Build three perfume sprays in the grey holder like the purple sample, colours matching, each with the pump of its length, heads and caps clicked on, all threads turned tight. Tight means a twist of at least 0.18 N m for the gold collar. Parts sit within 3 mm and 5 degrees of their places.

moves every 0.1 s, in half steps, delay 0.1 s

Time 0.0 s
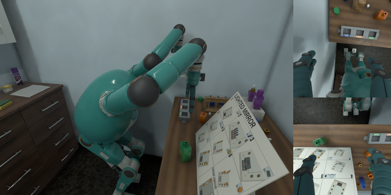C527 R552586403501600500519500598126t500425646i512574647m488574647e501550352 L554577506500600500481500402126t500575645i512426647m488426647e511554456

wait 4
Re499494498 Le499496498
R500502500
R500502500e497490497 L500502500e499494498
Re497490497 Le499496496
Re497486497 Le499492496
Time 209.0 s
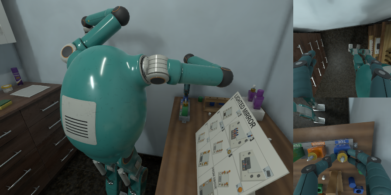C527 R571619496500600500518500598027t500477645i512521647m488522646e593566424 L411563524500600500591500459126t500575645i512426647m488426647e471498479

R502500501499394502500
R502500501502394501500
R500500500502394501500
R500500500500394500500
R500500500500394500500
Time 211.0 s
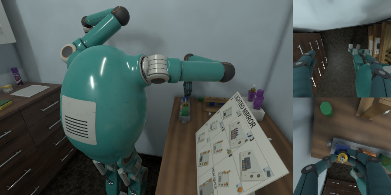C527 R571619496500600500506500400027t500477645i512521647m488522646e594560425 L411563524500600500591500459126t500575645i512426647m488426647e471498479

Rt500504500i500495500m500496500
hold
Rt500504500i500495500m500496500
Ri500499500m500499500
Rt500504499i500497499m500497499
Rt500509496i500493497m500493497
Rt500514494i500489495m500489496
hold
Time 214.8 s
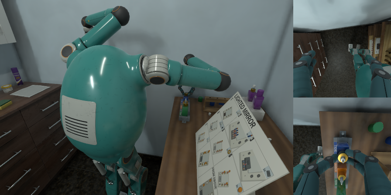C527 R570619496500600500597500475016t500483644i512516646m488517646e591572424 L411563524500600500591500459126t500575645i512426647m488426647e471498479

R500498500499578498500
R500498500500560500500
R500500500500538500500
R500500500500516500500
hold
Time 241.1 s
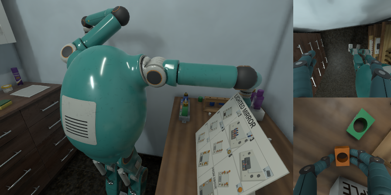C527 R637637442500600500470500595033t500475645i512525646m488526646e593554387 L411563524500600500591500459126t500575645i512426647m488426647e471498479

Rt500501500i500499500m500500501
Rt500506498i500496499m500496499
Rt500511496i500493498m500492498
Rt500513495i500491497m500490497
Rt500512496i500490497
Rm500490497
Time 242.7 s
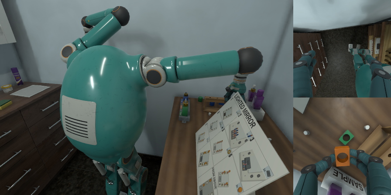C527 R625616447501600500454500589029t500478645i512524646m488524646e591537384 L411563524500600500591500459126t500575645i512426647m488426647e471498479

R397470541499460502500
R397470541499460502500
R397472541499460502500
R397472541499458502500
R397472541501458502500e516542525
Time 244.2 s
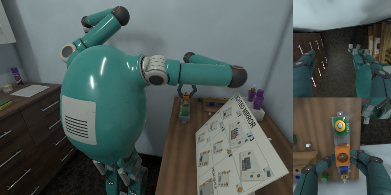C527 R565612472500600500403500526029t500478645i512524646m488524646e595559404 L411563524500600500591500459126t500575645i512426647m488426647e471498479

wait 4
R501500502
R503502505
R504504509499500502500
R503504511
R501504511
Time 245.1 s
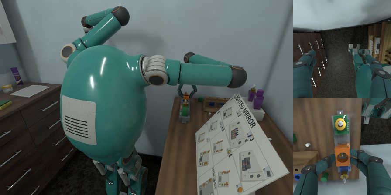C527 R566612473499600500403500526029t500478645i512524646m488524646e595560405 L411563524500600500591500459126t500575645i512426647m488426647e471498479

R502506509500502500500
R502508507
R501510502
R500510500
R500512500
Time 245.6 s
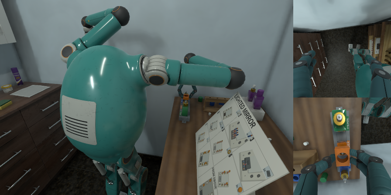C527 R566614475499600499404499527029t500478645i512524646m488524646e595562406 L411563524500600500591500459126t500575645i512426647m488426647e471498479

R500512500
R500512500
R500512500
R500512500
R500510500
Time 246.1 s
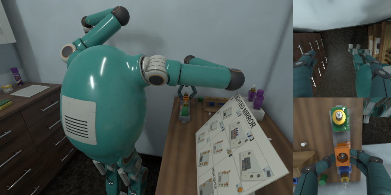C527 R566617475499600499404499527029t500478645i512524646m488524646e595563406 L411563524500600500591500459126t500575645i512426647m488426647e471498479

R500510500
R500512500
R501514498
R501514498
R501514498
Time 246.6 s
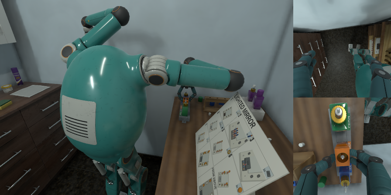C527 R566620475499600500404499527029t500478645i512524646m488524646e595564406 L410563524500600500591500459126t500575645i512426647m488426647e471498479

R499512498
R499512498
R499512498
R499512498
R499510498
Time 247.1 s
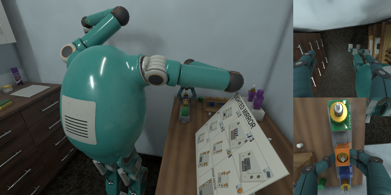C527 R566623475500600499404500527029t500478645i512524646m488524646e595565406 L410563524500600500591500459126t500575645i512426647m488426647e471498479

R499510498
R499510498
R501500498500500500500 L503498497
hold
hold
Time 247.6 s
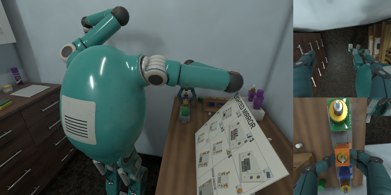C527 R566623475500600500404500527029t500477645i512524646m488524646e594566406 L410563524500600500591500459126t500575645i512426647m488426647e471498479

hold
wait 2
Rt500509498i500492498m500492498
R498504499499500504500t500503499i500497499m500497499
Rt500499500i500501500m500501500
Rt500498500i500502500m500502500
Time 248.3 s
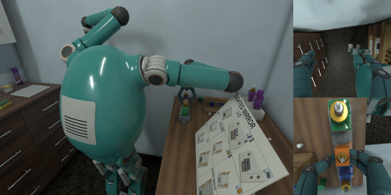C527 R566623475500600499404500527030t500477645i512523646m488524646e595565406 L410563524500600500591500459126t500575645i512426647m488426647e471498479

Rt500497500i500503500m500503500
Rt500497500i500504500m500504500
hold
hold
Rt500498500
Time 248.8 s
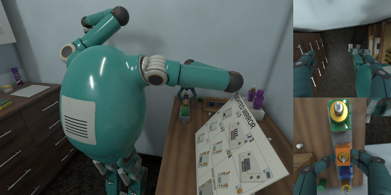C527 R566623475499600499404500527038t500473645i512528646m488528646e595566406 L410563524500600500591500459126t500575645i512426647m488426647e471498479

Rt500498500
Rt500498500
Rt500498500
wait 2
Ri500501500e504480501
Re507456504
Re507446504
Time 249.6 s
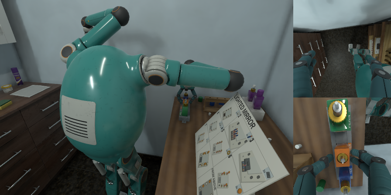C527 R566624475499600499404499527042t500470645i512529646m488529646e595564406 L410563524500600500591500459126t500575645i512426647m488426647e471498479

Re505450504
R498500499e503454505
Re502458507
Re500460506
Re500464508
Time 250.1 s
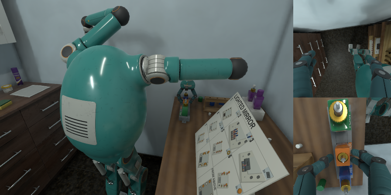C527 R566623475499600499404499527042t500470645i512529646m488529646e596551408 L411563524500600500591500459126t500575645i512426647m488426647e471498479

R500498500e498464506
Re500470508
Re497466510
hold
hold
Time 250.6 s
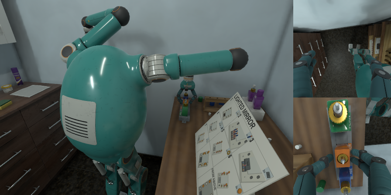C527 R566623475499600499404499527042t500470645i512529646m488529646e596542410 L411563524500600500591500459126t500575645i512426647m488426647e471498479

hold
hold
R500498500
R500484500
R500466500
R502438501
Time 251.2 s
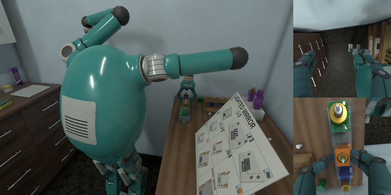C527 R566622475499600499404499527042t500470645i512529646m488529646e595541410 L411563524500600500591500459126t500575645i512426647m488426647e471498479

R512420503t500498500i500502500m500503500
R542428514502504501500
R576452524502506501500e496480491
R599482530501506498500e499494504
R607504535501508498500e501504511
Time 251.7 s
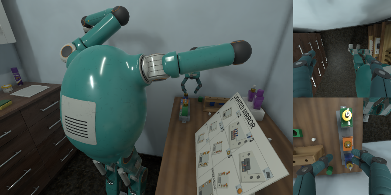C527 R575605478499600500404499529046t500468645i512531646m488531646e594534406 L410563524500600500591500459126t500575645i512426647m488426647e471498479

R610510536502508499500
R609516533501508498500
R609518533501508498500
R610516536503508497500
R610516536503508497500
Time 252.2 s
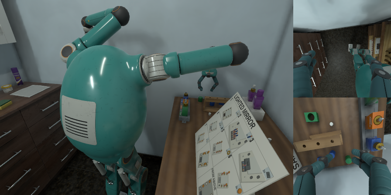C527 R604607486499600501407499536046t500468645i512531646m488532646e595537412 L411563524500600500591500459126t500575645i512426647m488426647e471498479

R609520535503508497500
R601538533501508496500
R590558528501506496500
R563576520501504498500
R536584512
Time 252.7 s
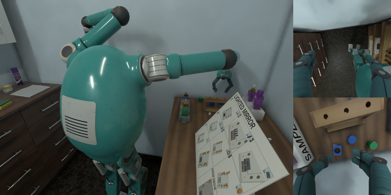C527 R632615494501600503409499542046t500468645i512531646m488532646e593547429 L411563524500600500591500459126t500575645i512426647m488426647e471498479

R515574506
R504552501
R500526500
R500510500501500498500
R500500500
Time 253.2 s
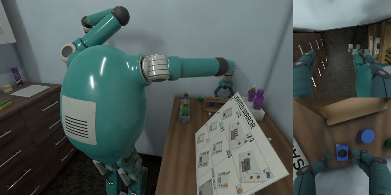C527 R636631496501600503410500543046t500468645i512531646m488532646e591557436 L411563524500600500591500459126t500575645i512426647m488426647e471498479

hold
hold
hold
R500514500500502500500e498500506
R501526502
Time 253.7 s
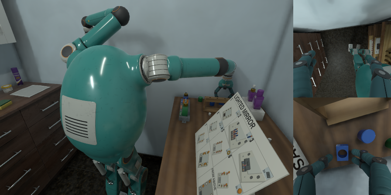C527 R636631496502600503410500543046t500468645i512531646m488532646e591557436 L411563524500600500591500459126t500575645i512426647m488426647e471498479

R501528502
R500522500
R500512500 L500500500
R500504500
hold
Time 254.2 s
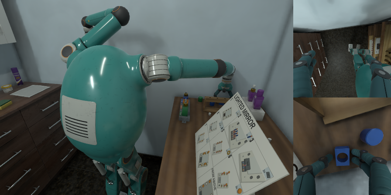C527 R637637496502600503410500544046t500468645i512531646m488532646e590560438 L411563524500600500591500459126t500575645i512426647m488426647e471498479

Rt500504500i500497500m500496500
Rt500507500i500494500m500493500
Rt500504500i500498500m500498500
Rt500502500i500498500m500498500
Rt500504500i500496500m500496500
hold
Rt500504500
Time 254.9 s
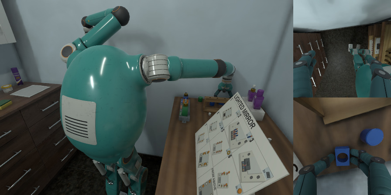C527 R637637496502600503410500544036t500473645i512527646m488527646e590560438 L411563524500600500591500459126t500575645i512426647m488426647e471498479

Rt500499500i500496500m500496500
Rt500504499i500498500m500498500
Rt500510497i500494499m500494499
Rt500515496i500493498m500493498
Rt500513496i500492498m500492498
Rt500513496i500490497m500490497
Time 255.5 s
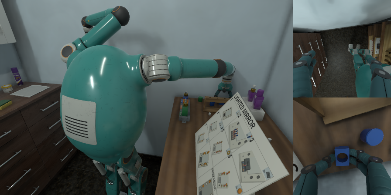C527 R637637496502600503410500544029t500477645i512524646m488524646e590560438 L411563524500600500591500459126t500575645i512426647m488426647e471498479

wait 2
R500484500
R496464501
R482440499500498500500
R463426498
R437428495500496500500
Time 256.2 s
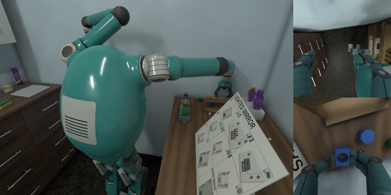C527 R635630496502600503410500543029t500478645i512524646m488524646e592555435 L411563524500600500591500459126t500575645i512426647m488426647e471498479

R412440494499492502500
R398450492499490502500e510452451
R393452490499490502500
R393454490499492502500
R394454493499492502500
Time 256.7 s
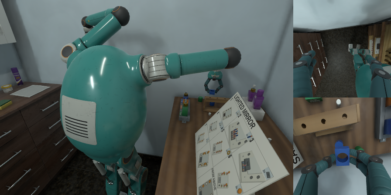C527 R613614495502600503407501537029t500478645i512524646m488524646e595542421 L411563524500600500591500459126t500575645i512426647m488426647e471498479

R393454495499492502500
R394454493499490502500
R394456493499490502500
R396462491499492502500
R412498494499494502500e498496516
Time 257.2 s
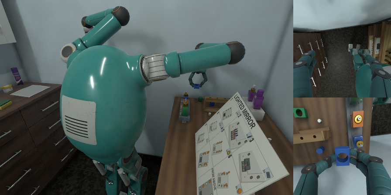C527 R584601493502600504405501530029t500478645i512524646m488524646e595536417 L411563524500600500591500459126t500575645i512426647m488426647e471498479

R437536496499494502500e499506518
R466550496
R488540499
R500524500
hold
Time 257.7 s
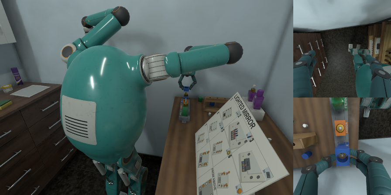C527 R570607492501600503403500526029t500478645i512524646m488524646e594538420 L411563524500600500591500459126t500575645i512426647m488426647e471498479

hold
hold
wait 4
R501502504
R504502509
R503502511
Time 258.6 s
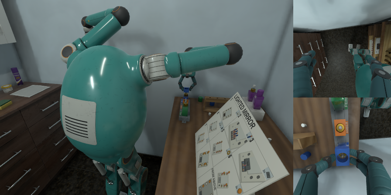C527 R570608492501600504403500526029t500478645i512524646m488524646e594538421 L411563524500600500591500459126t500575645i512426647m488426647e471498479

R503500511
R503500511500498500500
R502504509
R501508504
R501510502
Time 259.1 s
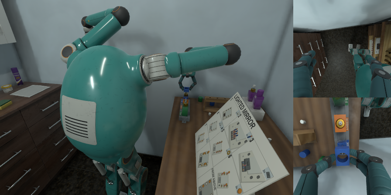C527 R571609495501600503403500525029t500478645i512524646m488524646e594539423 L411563524500600500591500459126t500575645i512426647m488426647e471498479

R500510500
R500512500
R500512500
R500510500
R500510500
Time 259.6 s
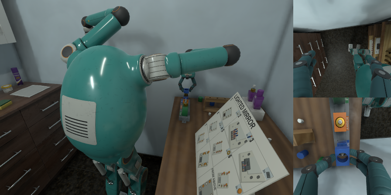C527 R571612495501600503403500525029t500478645i512524646m488524646e594541424 L411563524500600500591500459126t500575645i512426647m488426647e471498479

R500510500
R500512500
R500512500
R500510500
R500510500
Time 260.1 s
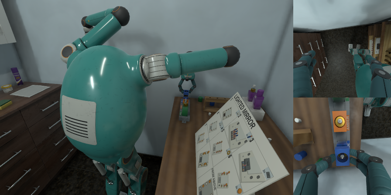C527 R571615495501600503403500525029t500478645i512524646m488524646e594542424 L411563524500600500591500459126t500575645i512426647m488426647e471498479

R500510500
R500512500
R500512500
R500510500
R500508500
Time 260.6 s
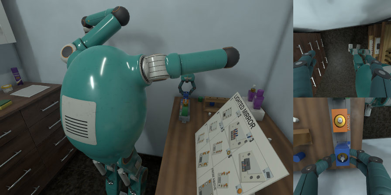C527 R571618495501600503403500525029t500478645i512524646m488524646e594543424 L411563524500600500591500459126t500575645i512426647m488426647e471498479

R498506499
R498506499
R500506500
R501508498
R500500500
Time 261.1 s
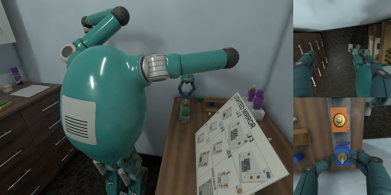C527 R571619496501600504403500525029t500478645i512524646m488523646e594544424 L411563524500600500591500459126t500575645i512426647m488426647e471498479

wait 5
Rt500510497i500492498m500492498
Rt500504499i500497499m500497499
Rt500499500i500501500m500501500
Rt500498500i500502500m500502500
Rt500497500i500503500m500503500
Rt500496500i500504500m500504500
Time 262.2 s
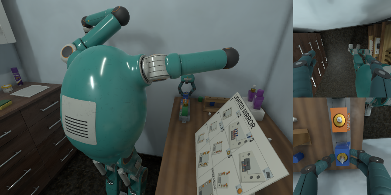C527 R571619496501600503403500525033t500475645i512525646m488525646e594544424 L411563524500600500591500459126t500575645i512426647m488426647e471498479

Rt500495500i500504500m500504500
Ri500502500
Rt500497500i500501500
hold
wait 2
R500482500
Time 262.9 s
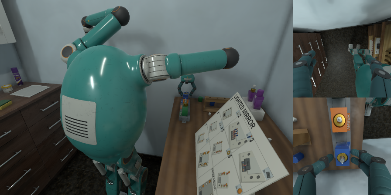C527 R571619496501600503403500525042t500470645i512529646m488529646e594544424 L411563524500600500591500459126t500575645i512426647m488426647e471498479

R501460498
R503432497
R510416486t500504500i500497500m500496500
R531432457t500505500i500496500
R552462426499500502500t500505500i500496500m500495500
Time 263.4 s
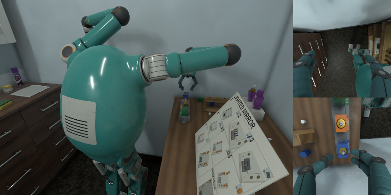C527 R572606494501600504403500525042t500470645i512529646m488529646e594539421 L411563524500600500591500459126t500575645i512426647m488426647e471498479

R566490409t500505500i500496500m500496500
R569506403499500502500t500505500i500496500m500496500
R568514401498500501500i500496500m500496500
R567514403t500502500i500499500m500499500
R569514403498500501500t500506498i500496499m500496499
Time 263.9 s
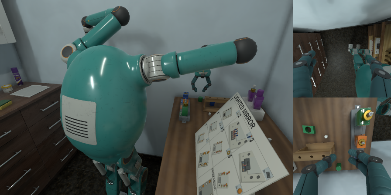C527 R588603471499600503403499525028t500478645i512523646m488523646e592530395 L411563524500600500591500459126t500575645i512426647m488426647e471498479

R570514401t500502500i500499500m500499500
R569514403t500505498i500496499m500496499
R569514403499500502500t500497501i500500501m500500501
R569514403e471480454
R569514403
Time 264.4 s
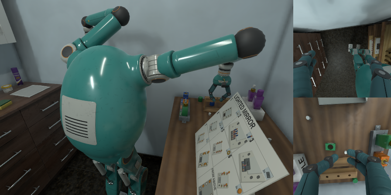C527 R606607444498600502403497525020t500482644i512520646m488519646e583521377 L411563524500600500591500459126t500575645i512426647m488426647e471498479

R567514403498500499500
R567518403
R564534408498500501500
R559552419
R542574441
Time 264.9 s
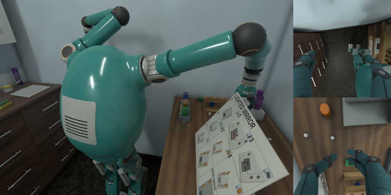C527 R623612418497600501403497525025t500478645i512521647m488521647e579518370 L410563524500600500591500459126t500575645i512426647m488426647e471498479

R524584465
R511574484
R503550497
R500526500
hold
